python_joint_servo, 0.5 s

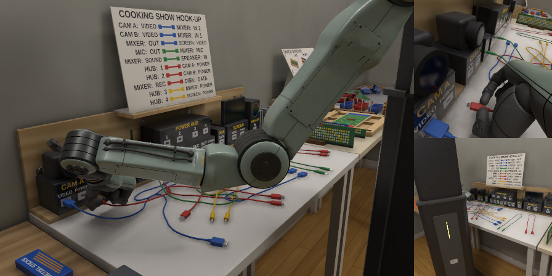R joints 16 29 71 -46 -104 128, 598 -326 31, 25 -37 -89, -82 -57 1, 0, tips 23 42 128, 26 68 131, 8 53 76, -13 50 68. Torso joints 643. Base. Camera 624 500 426, -33 -90 -27, -94 35 -1
arm.servo_j([0.276, 0.508, 1.245, -0.801, -1.807, 2.237])
arm.gripper.move(0.000)
arm.move_thumb(0.023, 0.042, 0.128)
arm.move_index(0.026, 0.068, 0.131)
arm.move_middle(0.008, 0.053, 0.076)
arm.move_ring(-0.013, 0.050, 0.068)
torso.move(0.643)
base.move(0.000, 0.000, 0.000)

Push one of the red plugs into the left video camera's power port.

arm.servo_j([0.293, 0.594, 1.134, -0.743, -1.802, 2.374])
arm.move_thumb(0.024, 0.053, 0.123)
arm.move_index(0.027, 0.057, 0.125)
arm.move_middle(0.008, 0.054, 0.075)
arm.move_ring(-0.013, 0.052, 0.067)
